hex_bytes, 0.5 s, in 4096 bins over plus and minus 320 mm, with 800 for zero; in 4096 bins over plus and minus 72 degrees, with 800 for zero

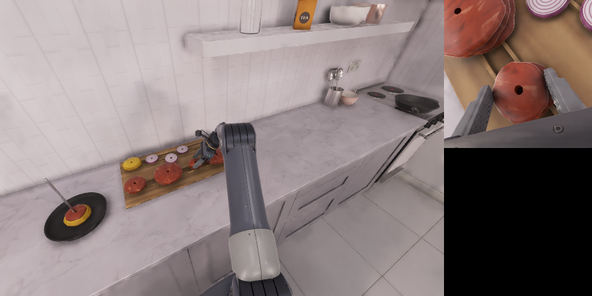R -135 648 684, -64 76 -8, -12 1 99, 63. Base. Camera 701, 0 63 77, 100 0 0

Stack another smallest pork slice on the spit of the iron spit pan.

8738037768008008006D9800800800
